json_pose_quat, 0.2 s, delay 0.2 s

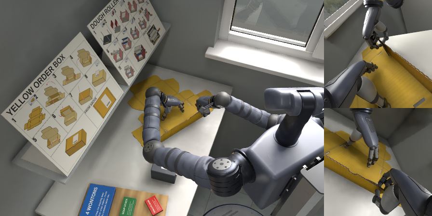R 528 -40 39, 1 0 -100, 100 4 1, 0, tips 20 37 105, 19 54 108, 6 45 62, -10 43 56, -22 42 51. L 607 86 26, 0 0 -100, 0 100 0, 96, tips 16 12 123, 21 -106 124, 4 -106 126, -13 -107 122, -28 -104 102. Base. Camera -261 660 1286, 56 -33 -76, -51 -86 0
{"right": {"position": [0.528, -0.040, 0.039], "rotation": [0.003, 0.692, 0.722, 0.002], "gripper": 0.000, "thumb": [0.020, 0.037, 0.105], "index": [0.019, 0.054, 0.108], "middle": [0.006, 0.045, 0.062], "ring": [-0.010, 0.043, 0.056], "little": [-0.022, 0.042, 0.051]}, "left": {"position": [0.607, 0.086, 0.026], "rotation": [0.002, 0.000, -1.000, 0.001], "gripper": 0.096, "thumb": [0.016, 0.012, 0.123], "index": [0.021, -0.106, 0.124], "middle": [0.004, -0.106, 0.126], "ring": [-0.013, -0.107, 0.122], "little": [-0.028, -0.104, 0.102]}, "base": [0.000, 0.000, 0.000]}

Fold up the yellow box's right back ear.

{"right": {"position": [0.500, -0.031, 0.038], "rotation": [-0.001, 0.752, 0.659, -0.002], "thumb": [0.022, 0.053, 0.096], "index": [0.022, 0.039, 0.098], "middle": [0.006, 0.045, 0.063]}, "left": {"position": [0.595, 0.089, 0.025], "rotation": [0.001, -0.056, -0.998, 0.001], "thumb": [0.016, 0.011, 0.123], "index": [0.021, -0.105, 0.124], "middle": [0.004, -0.107, 0.125]}}
